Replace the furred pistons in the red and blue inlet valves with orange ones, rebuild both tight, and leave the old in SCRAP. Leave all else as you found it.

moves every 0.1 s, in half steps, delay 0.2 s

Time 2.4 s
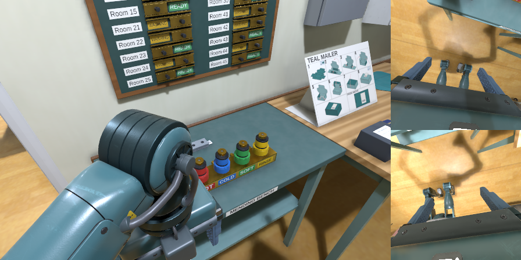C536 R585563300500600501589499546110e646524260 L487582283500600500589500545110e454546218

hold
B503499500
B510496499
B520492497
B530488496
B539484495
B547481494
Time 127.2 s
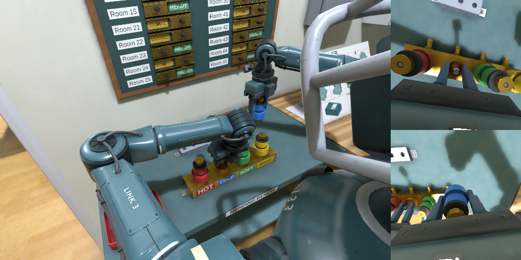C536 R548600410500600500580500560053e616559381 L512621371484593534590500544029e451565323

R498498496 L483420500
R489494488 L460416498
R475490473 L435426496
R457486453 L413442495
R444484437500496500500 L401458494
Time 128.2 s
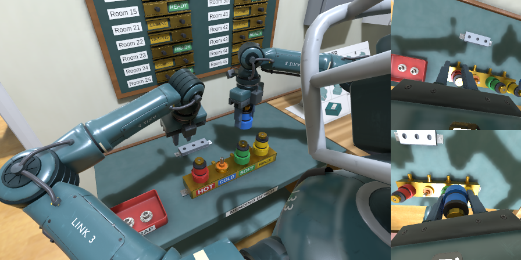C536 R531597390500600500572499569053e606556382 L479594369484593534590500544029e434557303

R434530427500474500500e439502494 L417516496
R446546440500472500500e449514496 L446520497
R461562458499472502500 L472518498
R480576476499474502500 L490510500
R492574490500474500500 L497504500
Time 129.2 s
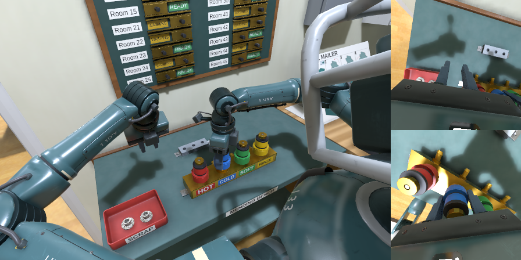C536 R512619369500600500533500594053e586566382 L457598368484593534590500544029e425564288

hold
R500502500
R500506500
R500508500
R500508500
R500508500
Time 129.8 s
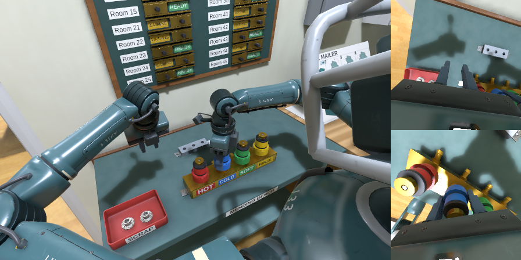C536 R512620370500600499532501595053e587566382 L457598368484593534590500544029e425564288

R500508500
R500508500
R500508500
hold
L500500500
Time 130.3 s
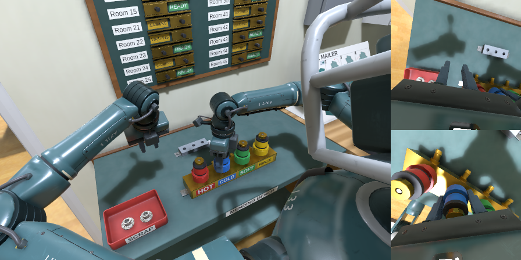C536 R512622370500600500532500595054e587568382 L457598368484593534590500544029e425564288

R500506500500500500500
hold
R500506500500502500500
R500504500500538500500
R500504500500582497500
R500504500500608497500
R500504500500616497500
R501504498500618497500e501486498
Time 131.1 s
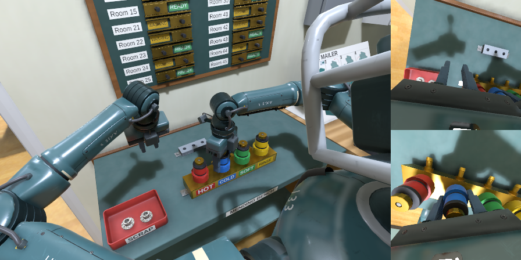C536 R512622370500600500564500576053e587567382 L457598368483593534590500544029e425564288

R501504498498616496500
R501504498498616496500
R501504498498616496500
R501504498498618496500
R500504497498618496500
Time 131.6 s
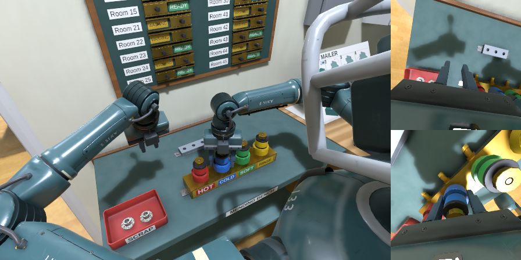C536 R512622370499600501599501483053e587565382 L457598368483593534590500544029e425564288

R500502497496616495500
R500502497495616497500e495486497
R500502497497616498500
R500502497497616498500
R500502497495616497500
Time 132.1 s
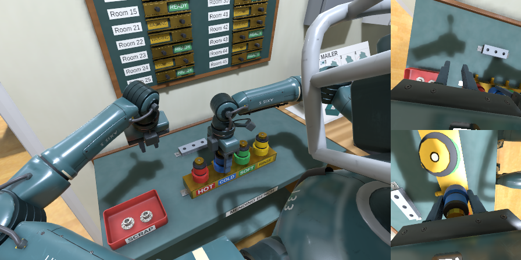C536 R512623370499600501534502406053e587562381 L457598368483593534590500544029e425563288

R500502497495616497500
R500500497496616499500
R498500499496616499500e501482496
R498500499496616499500
R498500499497616500500
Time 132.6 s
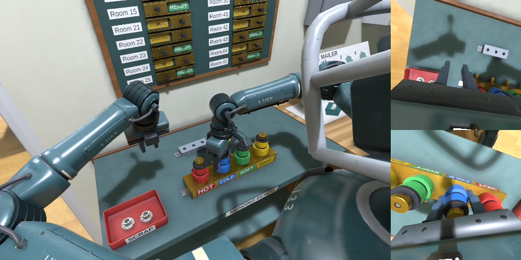C536 R512623370501600501436501423053e586558380 L457598368484593534590500544029e425563288

R498500499498614499500
R498500499498614499500
R498500499498616499500
R498500499500616497500
R498500499500616497500
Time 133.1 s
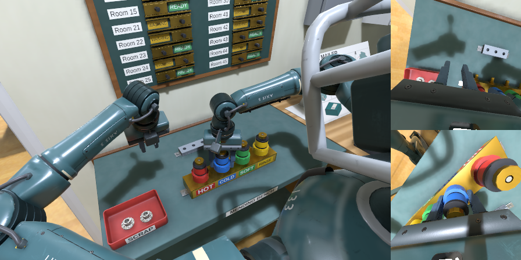C536 R512623370500600500401500517053e585554379 L457598368483593534590500544029e425563288

R500500497498612496510
R500500497497578498508
R500500500500534497500
R502500501500474500500
R502500501500420500500e502510504
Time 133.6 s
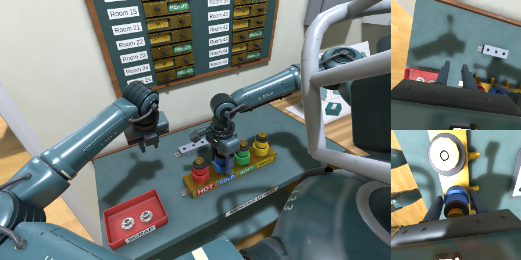C536 R512623369499600500449500586061e585549377 L457598368484593534590500544029e425563288

R502500501502390501500
R499500502502384501500
R500500500500384503500
R500500500500384503500
R500500500502384501500
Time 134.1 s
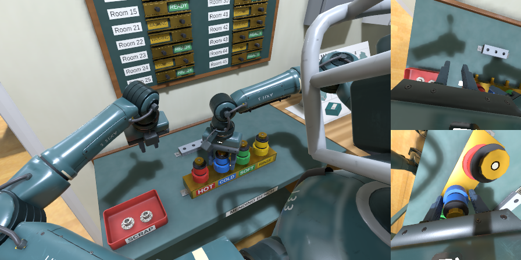C536 R512623370500600500403500526061e585552378 L457598368484593534590500544029e425564288

R500502500502386501500
R500500500500386503500
R502500501500384503500e502512504
R502500501502384501500
R500500500502384501500
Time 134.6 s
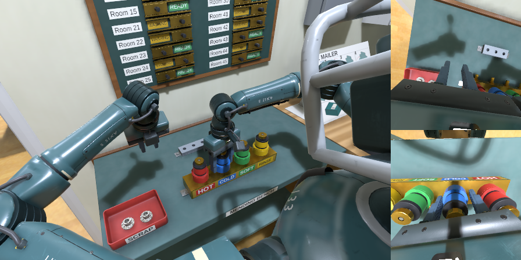C536 R512623370500600500429500429061e586558380 L457598368484593534590500544029e425564288

R500500500500384503500
R500500500499384502500
R500500500500384500500
R499500502502384501500e497506500
R500500500500384503500
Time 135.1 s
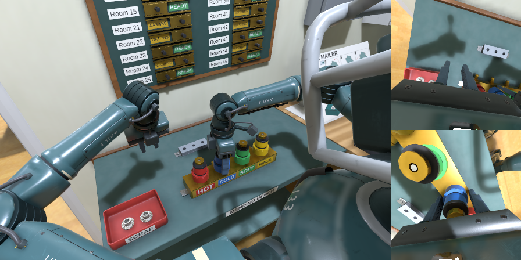C536 R512623370500600500526500403061e586561381 L457598368483593534590500544029e425563288

R500500500500386503500
R500500500500386503500
R500500500500384503500
R500500500502384501500
R500502500502384501500e496502499
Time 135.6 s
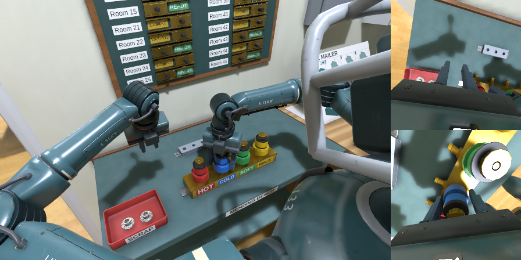C536 R512623370500600500597501474061e587564382 L457598368484593534590500544029e425563288

R498500499500384500500
R500500500499384502500
R500500500500384503500
R502500501500388503484
R500500500502424501500
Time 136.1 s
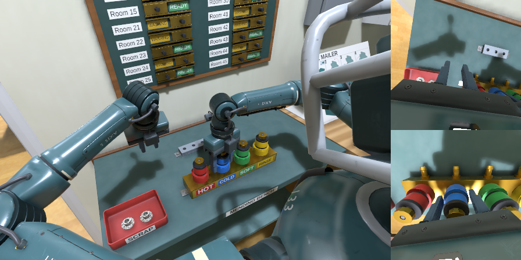C536 R512623370500600500570500571061e586566382 L457598368484593534590500544029e425564288

hold
hold
hold
R500500500500548500500
R500500500500594497500
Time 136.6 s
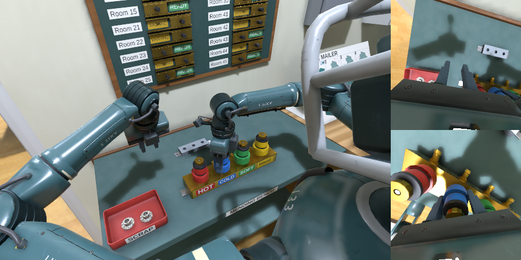C536 R512623370500600500533500594053e587568382 L457598368483593534590500544029e425564288

R500500500500614497500
R500500500500614497500e497486498
R500500500500614497500
R500500500500614497500
R500500500498616496500
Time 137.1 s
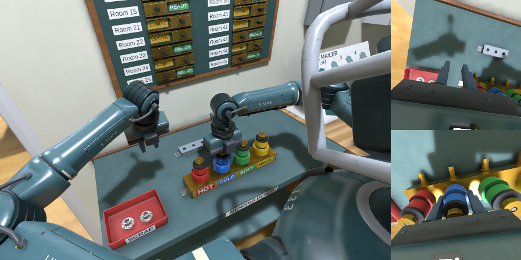C536 R512623370499600500588501547053e587566382 L457598368483593534590500544029e425563288

R500500500498616496500
R500500500498616496500
R500500500498616496500e495486497
R500500500498614496500
R501500498496614495500
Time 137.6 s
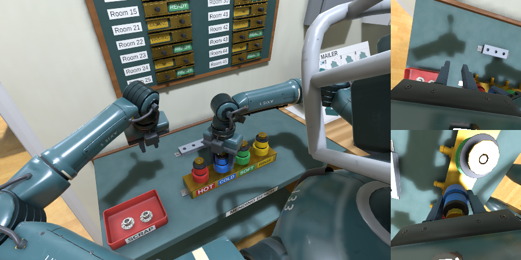C536 R512623370499600501579502439053e587564382 L457598368483593534590500544029e425563288

R501500498496616495500
R501500498495616497500
R500500497495616497500e498484496
R500500497494616498500
R500500497494614498500
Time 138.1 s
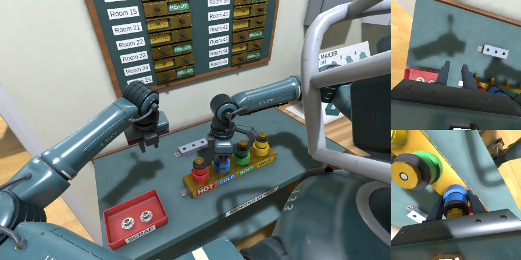C536 R512623370500600502488502401053e586561381 L457598368484593534590500544029e425564288

R500500497496614499500
R500500497494616501500
R500500497496616502500
R500500497497614500500e501484496
R500500497497614500500
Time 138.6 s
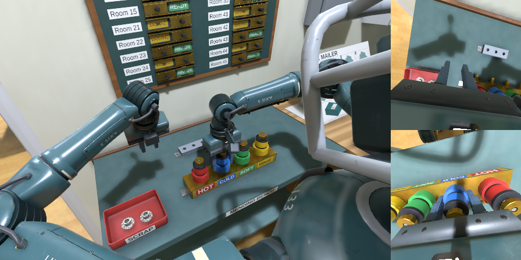C536 R512623370501600501413502452053e585557380 L457598368484593534590500544029e425563288

R500500497497616500500
R500500497497616500500
R500500497498614499500
R500500497498606499510e495474489
R500500497498570499508
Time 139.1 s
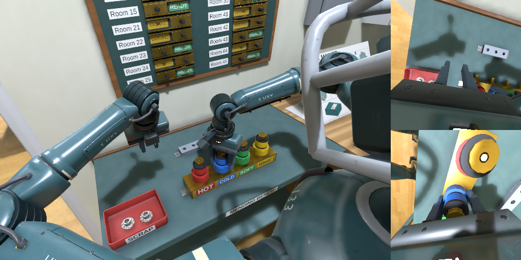C536 R512623370500600500414500551053e585552378 L457598368484593534590500544029e425564288

R498500499498524499500
R499500502500462500500
R500500503502412501500
R502500501502388501500
R500500500500384503500
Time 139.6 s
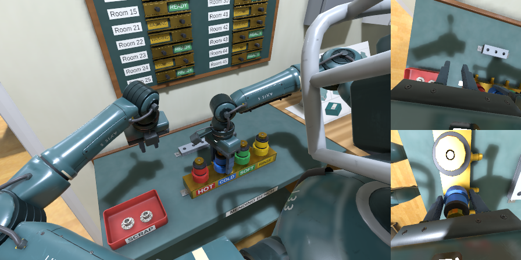C536 R512623369500600500434500575061e584549377 L457598368484593534590500544029e425564288

R500500500499384502500
R502500501502384501500
R500500500502384501500
R500500500500384503500
R500500500500386503500e502512504
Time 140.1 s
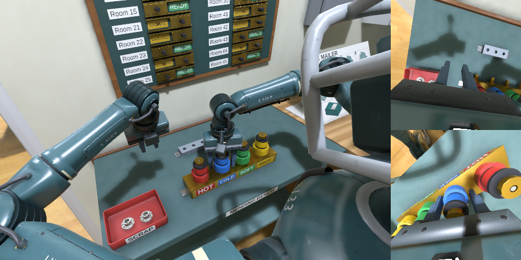C536 R512623370500600500400500491061e586555379 L457598368484593534590500544029e425564288

R502500501500386503500
R500500500502384501500
R499500502502384501500
R500500500500384503500
R500502500500384503500
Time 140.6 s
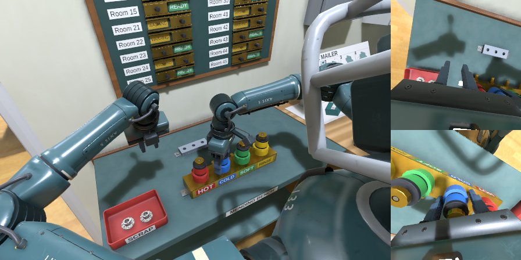C536 R512623370500600500468500405061e586559381 L457598368483593534590500544029e425563288

R500500500500384503500e502506501
R500500500502384501500
R500500500502384501500
R500500500500386500500
R500500500499386502500
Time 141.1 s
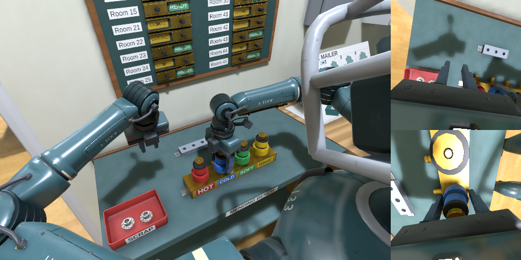C536 R512623370500600501566501425061e586562381 L457598368484593534590500544029e425564288

R500500500500384503500
R500500500500384503500
R500500500502384501500e502506501
R500500500502384501500
R500500500502392501484
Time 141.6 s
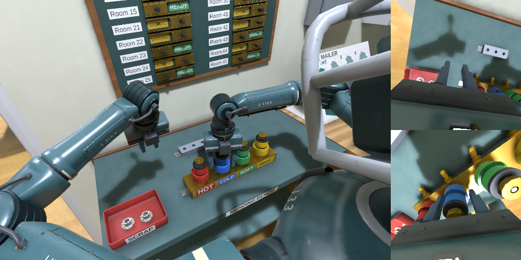C536 R512623370500600500598500519061e587566382 L457598368484593534590500544029e425564288

R500500500500432500500
hold
hold
R500500500500502500500
hold
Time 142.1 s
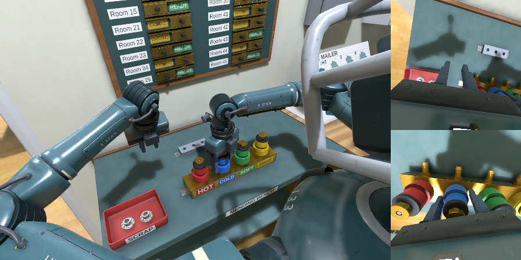C536 R512623370500600500569500572058e586568382 L457598368484593534590500544029e425563288

hold
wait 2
R500500500500546500500
R500500500500594500500e501486498
R500500500498614499500
R500500500498614499500
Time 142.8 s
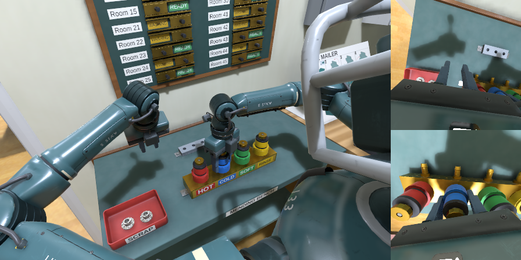C536 R512623370500600500577500564053e586567382 L457598368484593534590500544029e425563288

R500500500498614499500
R500500500500616497500
R500500500498616496500
R500500500498614496500
R500500500498614496500
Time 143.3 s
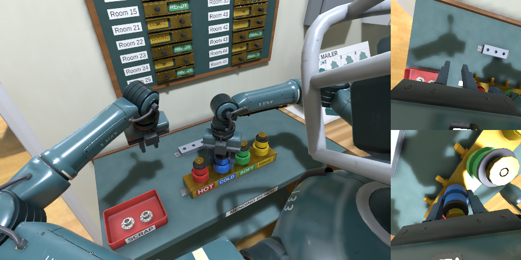C536 R512623370499600501594501466053e587564382 L457598368483593534590500544029e425564288

R500500500496616495500
R501500498495616497500e495484497
R501500498495616497500
R501500498495614497500
R501500498497614498500
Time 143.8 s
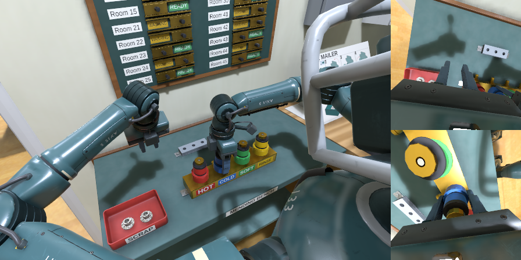C536 R512623370499600502518502402053e586561381 L457598368483593534590500544029e425563288

R500500497496616499500
R500500497496616499500
R500500497496614499500
R500500497497614500500
R500500497497614500500e499482494
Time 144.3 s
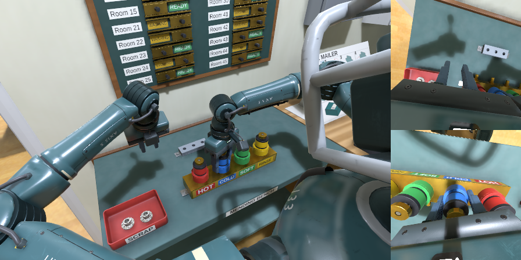C536 R512623370501600501424501435053e586558380 L457598368484593534590500544029e425563288

R500500497498616499500
R500500497498616499500
R500500497498614499500
R500500497497614498500
R500500497497608498510
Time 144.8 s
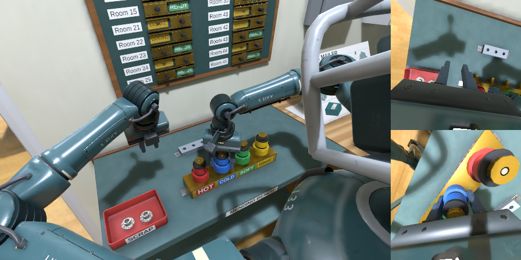C536 R512623370500600501403500522053e585553379 L457598368484593534590500544029e425564288

R500500497497570498508
R500500500498522499500
R499500502500464500500
R500500500500416500500
R502500501502394501500
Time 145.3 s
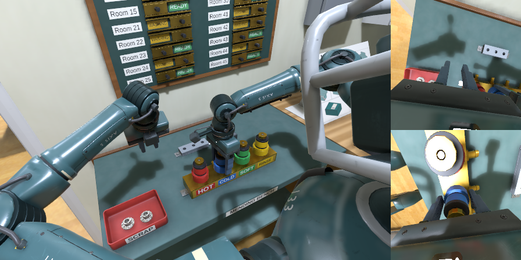C536 R512623369500600500450500586061e585550378 L457598368484593534590500544029e425564288

R502500501500390503500e504514505
R500500500500390503500
R500500500502390501500
R500500500502390501500
R499500502502390501500
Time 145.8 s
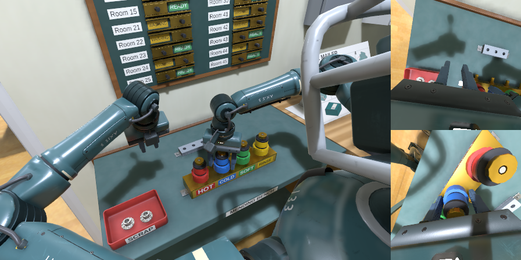C536 R512623370500600500401500516061e586554379 L457598368484593534590500544029e425564288

R500500500499392502500
R500500500500392503500
R502500501500390503500
R500500500502390501500e500510503
R500500500502390501500
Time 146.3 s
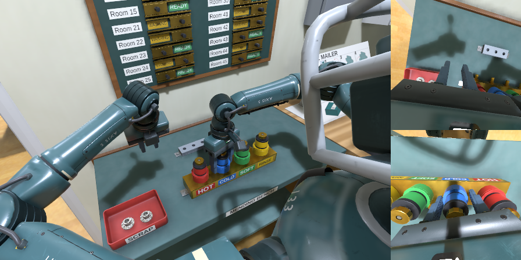C536 R512623370500600500432500426061e586559380 L457598368484593534590500544029e425564288

R500500500500390503500
R500500500500390503500
R500502500502390501500e497506500
R500502500502390501500
R500500500499392502500
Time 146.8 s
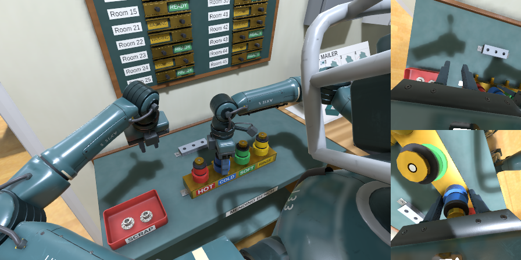C536 R512623370500600500515500401061e587563381 L457598368483593534590500544029e425563288

R500500500499390502500
R499500502502390501500
R500500500502390501500
R500500500500390503500
R500500500500390503500e502506501
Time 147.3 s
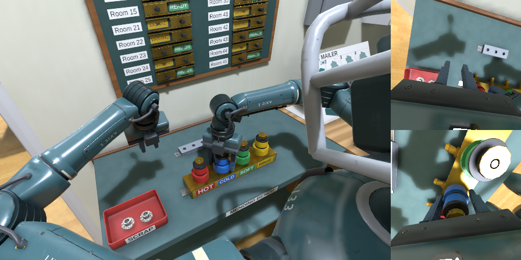C536 R512624370500600500595500468061e586565382 L457598368484593534590500544029e425563288

R500500500502398501484
R500500500500436500500
R500500500500478500500
hold
hold
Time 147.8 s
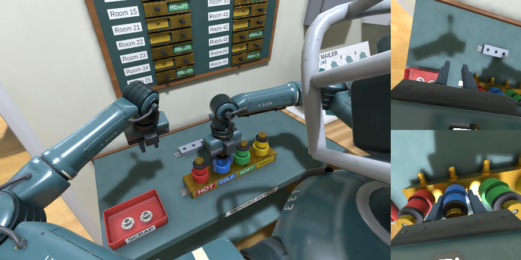C536 R512623370500600500585500552054e586567382 L457598368484593534590500544029e425563288

R500500500498544499492
R500500500498588499500
R500500500498608499500
R500500500500608497500e501488498
R500500500500608497500
